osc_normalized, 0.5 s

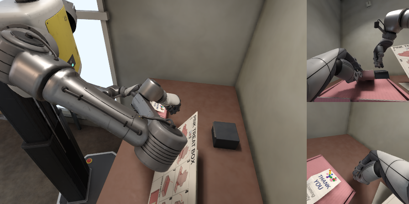R 518 5 922, -1 26 -97, 100 4 0, 0, tips 18 45 134, 25 56 135, 7 54 135, -11 55 131. L 421 123 906, 71 -54 -44, -61 -17 -77, 0, tips 18 -45 134, 25 -57 135, 6 -56 135, -11 -51 131. Base. Camera 345 -654 1551, 10 75 -65, 99 -15 -1

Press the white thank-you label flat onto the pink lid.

[0.000, 0.000, 0.000, 0.000, 0.000, 0.000, 1.00, 0.000, 0.000, 0.000, 0.000, 0.000, 0.000, 0.000, 0.000, 0.000, 0.000, 0.000, 0.000, -0.045, 0.018, -0.072, 0.000, 0.000, 0.000, 1.00, 0.000, 0.000, 0.000, 0.000, 0.000, 0.000, 0.000, 0.000, 0.000, 0.000, 0.000, 0.000, 0.000, 0.000, 0.000]
